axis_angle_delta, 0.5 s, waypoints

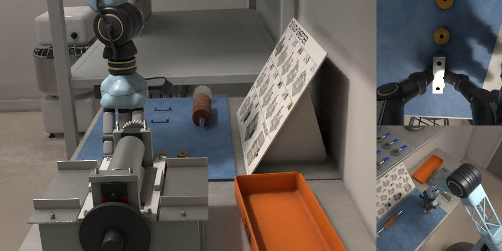R 615 11 41, 1 1 -100, 9 -100 -1, 14, tips 0 -21 175, 30 109 170, 0 16 178, -30 108 171. Camera 892 -1083 503, -12 93 -35, 99 12 -4

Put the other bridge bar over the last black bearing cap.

position: 0.0 0.0 6.1; gripper: 0.0; thumb: 0.0 1.4 -0.6; index: 0.0 -0.7 0.3; middle: 0.0 -2.1 -1.0; ring: 0.0 -0.2 0.1
